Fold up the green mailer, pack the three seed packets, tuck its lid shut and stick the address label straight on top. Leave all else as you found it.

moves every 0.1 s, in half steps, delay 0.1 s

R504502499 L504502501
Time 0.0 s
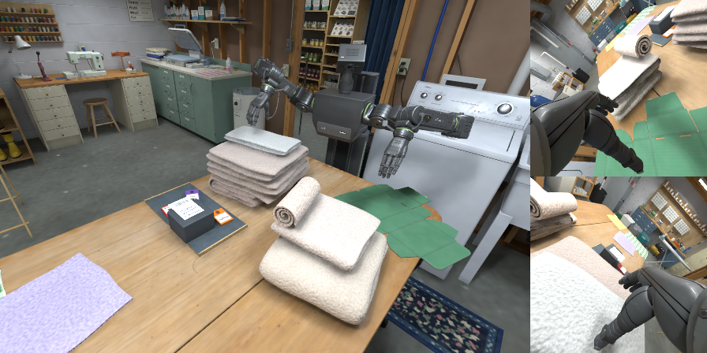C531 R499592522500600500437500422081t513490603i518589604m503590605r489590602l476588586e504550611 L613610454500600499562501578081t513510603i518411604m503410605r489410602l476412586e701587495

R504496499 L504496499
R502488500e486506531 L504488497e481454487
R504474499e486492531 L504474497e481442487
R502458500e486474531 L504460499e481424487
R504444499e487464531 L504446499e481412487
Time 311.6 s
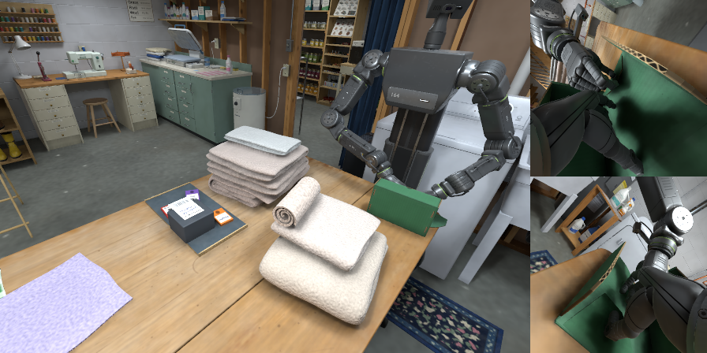C531 R647661475504595469577478440020t513517590i514562592m505537562r492534555l482533550e587603559 L654662455473590466579501439063t512512603i513410603m505463562r492466556l482467550e743602489

Rt501497503
R500516498500500500500t502497503
hold
Rt503497504
Rt503496504
Lt512478504
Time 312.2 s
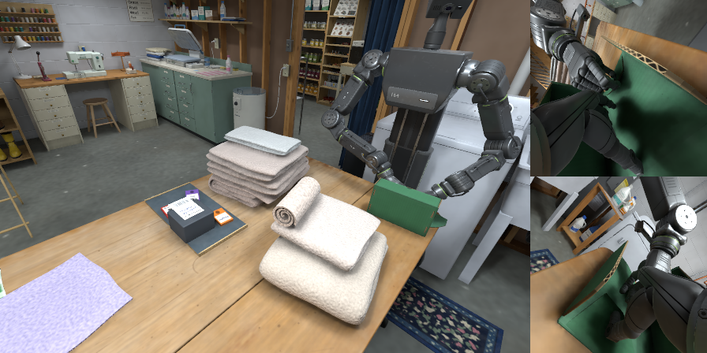C531 R647662475502595470577479440020t512517589i514562592m505537562r492534555l482533550e588604559 L654662455473590466579501439063t512512603i513410603m505463562r492466556l482467550e743602489

Rt504496505
Lt512479504
hold
R498502498t505496505 Lt512480504
R496472499 Lt512481504
R487450507t505495504
R473436519 Lt512482504
R452436537501500496500
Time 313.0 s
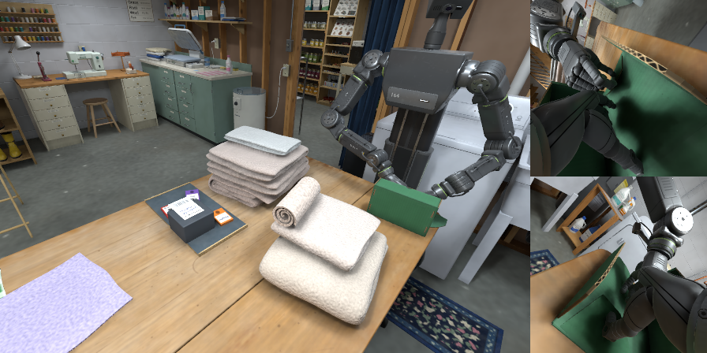C531 R647658475503595470577479440023t516514594i514562592m505537562r492534555l482533550e587603560 L654662455473590466579501439063t512512603i513410603m505463562r492466556l482467550e744602489

R429442554507500493500t500500499 Lt512483504
R427454554510500490500t499502498
R446472539t497504497 Lt512484504
hold
hold
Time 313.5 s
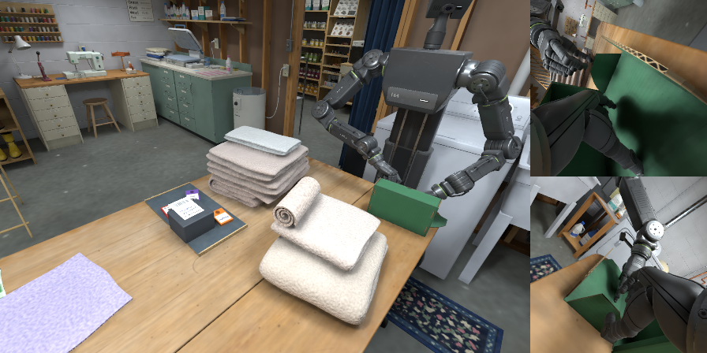C531 R636647484506596473576478439023t516514592i514562592m505537562r492534555l482533550e575595568 L654662455472590467579501439063t512513602i513410603m505463562r492466556l482467550e744602489

Rt499501499
hold
hold
hold
Lt512483504
R498504500
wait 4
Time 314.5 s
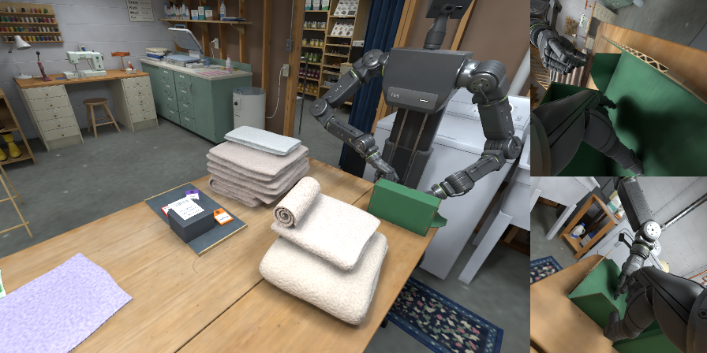C531 R635647485507596474576478439021t513516590i514562592m505537562r492534555l482533550e573594569 L654662455472590467579501439063t512513603i513410603m505463562r492466556l482467550e743602489

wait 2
Lt512482504
Li504514504
hold
Rt500497500i499503499 L500520502t506491503i502514504
Rt499492501i499509501 L500514502502500500500t502496501i500517495
Rt499487508i499514508 L500506500500500502500t501498501i500518491
Rt499486512i499515513 L500496498i501519488
R501502496500502502500t500488511 L502484498i502513491
R509498482500510510500 L504466499502500502500t502495502i501504499e512490500
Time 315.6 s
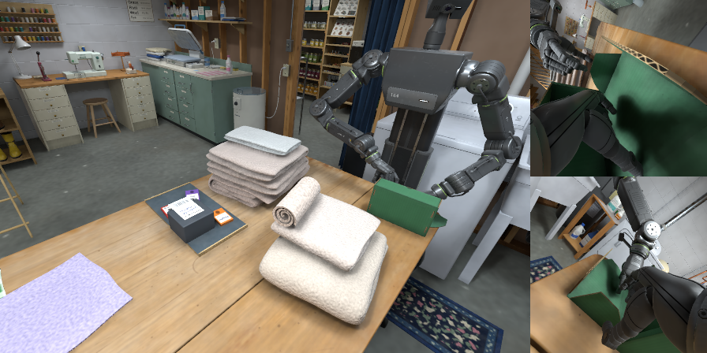C531 R635647484507596474576478439043t513502600i512579602m505537562r492534555l482533550e573594569 L654661455472590467579502439054t512513602i513430594m505463562r492466556l482467550e744602489

R516496466498520521500 L512452498505500503500t501483504i501506501m500500499r500500498l500500499e522484496
R520492456497528529500 L527448493512500510500t501470504i502512496m500500497l500500498e535472489
R521492449498532531500 L544456484521500514500t499500500i500499498m499500500r500501500l500500501e545462481
R520490445498534533500 L561472476528500521500t500504498i500500499m500500501r500500501l500500501e547460481
R520494445498534533500 L570486471533498524500t499507494i499497501
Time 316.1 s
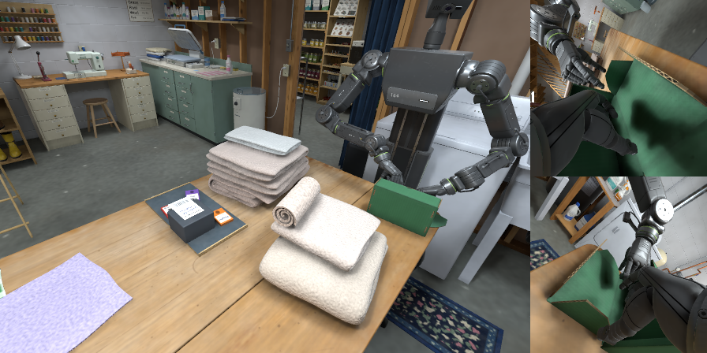C531 R637646477490596474569488429048t513498604i512580605m505537562r492534555l482533550e582601566 L658653453468591473579510439033t513496607i514438591m505463561r492466555l482468549e748599488

R520504445496534533500 L575496468535498526500t500495489
R519522450496532531500 L577498467535498526500t500491487
R515552463497524525500 L577500467535498526500t500490488
R510578478 L578500469535498526500t500490493
R504588491500506508500 L576500469535498526500t500496501i501505499e505492483
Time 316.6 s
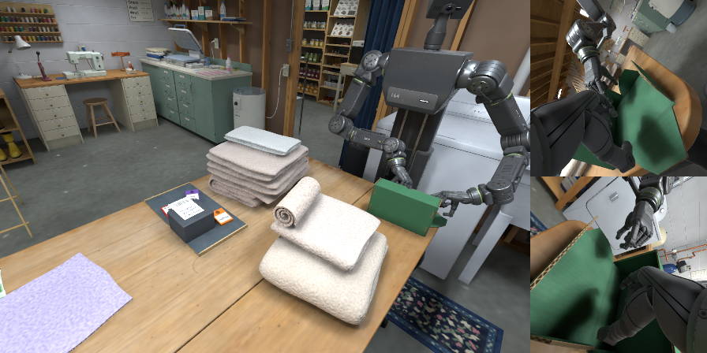C531 R640649467466591477554499416048t513498604i512580605m505537562r492534555l482533550e598609558 L673651448453588494575537445027t513490592i514437591m505463562r492466556l482467550e754594487

R502586500 L568500473531498525500t501490499i502512496m500500497r500500498l500500498e505488473
R500572502 L547500479522498518500t501497499i500499500m500501500r499500500l500499500e507486474
R500556502 L526502489512498510500t500494497i500502500m500500499r500500499l500500499
R500534502 Lt500502499i499493502m500500502r500500501l500500501
Rt502502501i502502500 L502504500t500502500
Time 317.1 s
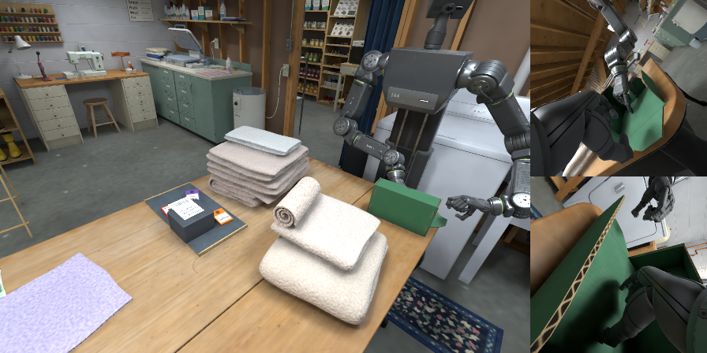C531 R641661466464590477553500415050t510496603i510579604m505537562r492534555l482533550e604611558 L683650444441581508570555454016t513481590i514442590m505464561r491466555l482467549e754593483

Rt504503501i504503500
Rt505503501
Rt506503501i505503501
Rt507504501
Ri506503501
Rt508504501i507503500
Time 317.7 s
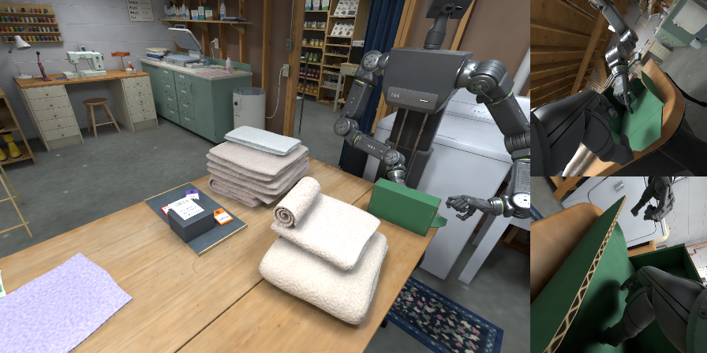C531 R641661467463590477552499415049t509496603i509579605m505537562r492534555l482533550e605611558 L683650444441581508570555454021t514484590i514438591m505463563r492466555l482467550e754593483

Rt509504501 L497504494
Rt510504501i508504500
Rt511505501i509504500
hold
Rt512505501i510504501
Ri510504501
Rt512506501
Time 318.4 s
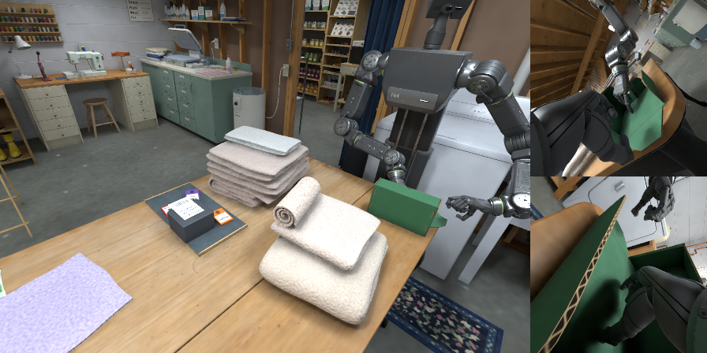C531 R641661467463590477552500415049t510497603i510580604m505537562r492534555l482533550e605611558 L683651444441581508570555454021t514484590i514438591m505463563r492466555l482467550e754593482

Rt513506501i511504500 L498518498e502496491
L496544501e493500483
Ri511504500 L494564501e483506477
Rt513506501 L494572501e479510473
Rt513507500 L496568499e478512478
